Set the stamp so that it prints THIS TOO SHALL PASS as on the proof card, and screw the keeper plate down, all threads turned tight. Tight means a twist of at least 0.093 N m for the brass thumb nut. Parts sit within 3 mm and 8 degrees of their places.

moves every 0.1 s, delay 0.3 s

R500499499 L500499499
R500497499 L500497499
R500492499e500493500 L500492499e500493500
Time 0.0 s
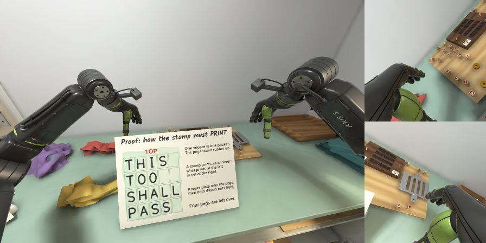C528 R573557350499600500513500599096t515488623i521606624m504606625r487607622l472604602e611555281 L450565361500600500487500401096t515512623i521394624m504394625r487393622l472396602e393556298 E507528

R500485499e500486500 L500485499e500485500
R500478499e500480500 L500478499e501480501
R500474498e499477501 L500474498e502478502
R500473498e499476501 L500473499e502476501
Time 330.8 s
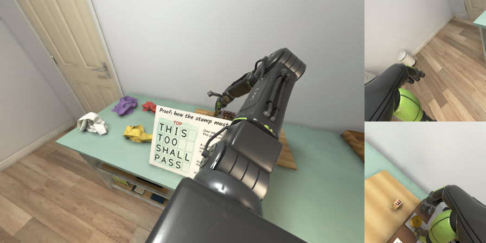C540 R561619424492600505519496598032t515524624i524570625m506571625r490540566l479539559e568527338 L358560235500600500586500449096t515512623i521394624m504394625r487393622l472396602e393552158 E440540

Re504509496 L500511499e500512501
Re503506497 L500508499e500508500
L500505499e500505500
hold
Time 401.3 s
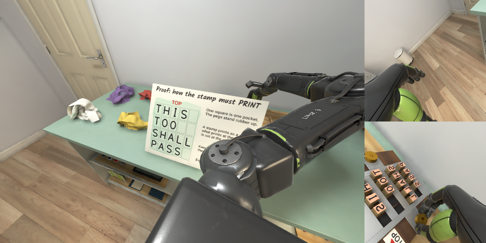C540 R601599405499600501511499599017t516531625i524562625m506563626r490543555l478542551e593533308 L357560235500600500586500449096t515512623i521394624m504394625r487393622l472396602e393552158 E440540

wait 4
R498499499
R497499499
hold
R498498499
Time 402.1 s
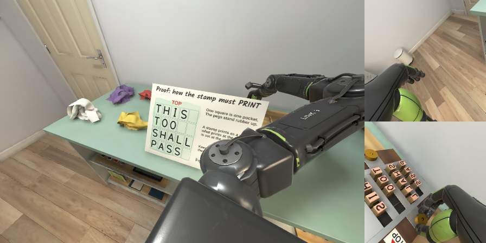C540 R601601405499600501511499599017t515531625i524562625m506563625r490543555l478542551e593533308 L357560235500600500586500449096t515512623i521394624m504394625r487393622l472396602e393552158 E440540

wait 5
R498499499500502500500t501516495i499494498m499489495
R498499499500507500500t501518495i499493498m499488495
R498498499500513500500
R498498500500519500500t502517495
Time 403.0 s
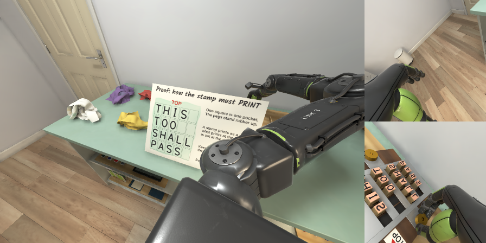C540 R601601405499600501511499599017t515531625i524562625m506563625r490543555l478542551e593533308 L357560234500600500586500449096t515512623i521394624m504394625r487393622l472396602e393552158 E440540

R498498500500526500500
R498498500500533500500
R498498500500538500500
R498498499500543500500
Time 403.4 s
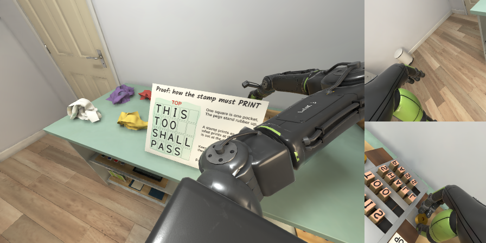C540 R601601405499600501530500595016t514531625i524562625m506563625r490543555l478542551e589526310 L357560234500600500586500449096t515512623i521394624m504394625r487393622l472396602e393552158 E440540

R499498499501545500500
R499497500501546499500
R499497500500545499500
R499497499500540500500
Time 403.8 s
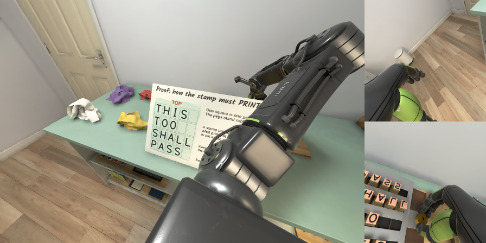C540 R601601405498600500582501558016t515532625i524562625m506562625r490543555l478542551e572514326 L357560234500600500586500449096t515512623i521394624m504394625r487393622l472396602e393552158 E440540

R499497499500534500500t503517495i498492498
R499498498500526500500
R499498498500518500500
hold
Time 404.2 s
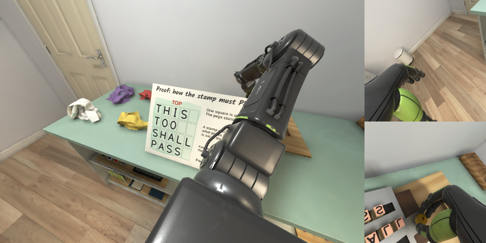C540 R601601405499600501600501498016t515531625i524562625m506562625r490543555l478542551e565521337 L357560234500600500586500449096t515512623i521394624m504394625r487393622l472396602e393552158 E440540

R499498499500502500500
hold
hold
R499498499500498501500t500510497i499495498m500493497
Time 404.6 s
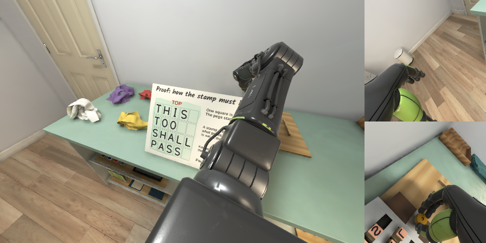C540 R601601404499600500597501476016t516531625i524562626m506562625r490543555l478542551e564524339 L357560234500600500586500449096t515512623i521394624m504394625r487393622l472396602e393552158 E440540

R500497499501495501500t500502500i500499500m500499500
R500496499501488501500t500498500i500502500m500502500
R499496499500480500500t500497500i500504500m500504500
R500496500500471500500t500493499i500508499m500507499r500499501l500499501
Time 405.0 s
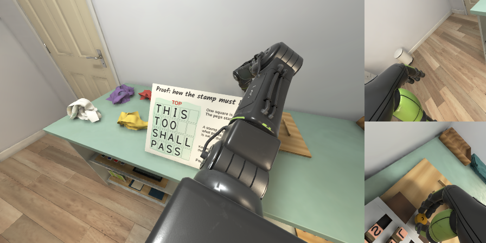C540 R600601404499600500597501477016t517531625i524563626m506562625r490543555l478542551e564524339 L357560234500600500586500449096t515512623i521394624m504394625r487393622l472396602e393552158 E440540

R500497500500463500500t499493499m500508499r500499502l500500503
R500498499500457500500t499495500i500504500m500504500r500498506l500499504
R500499499501453500500r500499504l501497504
R500499499501454500500t499500500i500499500r500497504l501498505
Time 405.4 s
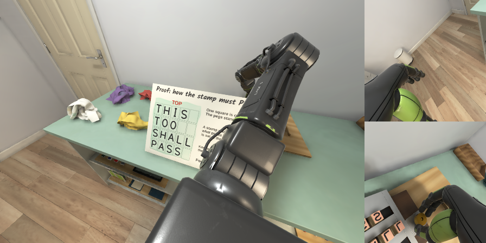C540 R601600405498600501599502514027t517526625i524569625m506568625r490542556l478541551e569516331 L357560234500600500586500449096t515512623i521394624m504394625r487393622l472396602e393552158 E440540

R500499499500457500500r500498504
R500499499500460500500m501500500
R499499499500464500500l500500502
R499498499500465500500r500501501
